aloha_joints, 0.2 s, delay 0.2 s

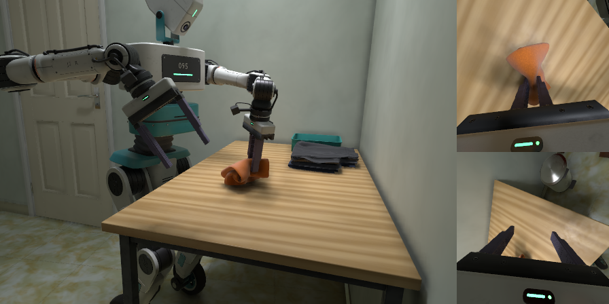R joints 43 82 -38 113 89 -64 -94, 493 -344 960, 47 30 -83, -70 -44 -56, 100. L joints 81 -2 -89 58 87 -97 -60, 480 -12 850, -17 9 -98, -85 49 19, 20. Torso joints 344. Base. Camera 997 -857 1120, -58 79 -22, 80 59 2
[1.421, -0.028, -1.545, 1.016, 1.527, -1.685, -1.043, 0.15, 0.753, 1.424, -0.662, 1.980, 1.547, -1.111, -1.634, 0.78, 0.344, 0.000, 0.000, 0.000]

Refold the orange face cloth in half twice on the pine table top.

[1.401, -0.069, -1.548, 0.925, 1.469, -1.594, -1.098, 0.09, 0.753, 1.424, -0.662, 1.980, 1.548, -1.110, -1.635, 0.78, 0.344, 0.000, 0.000, 0.000]
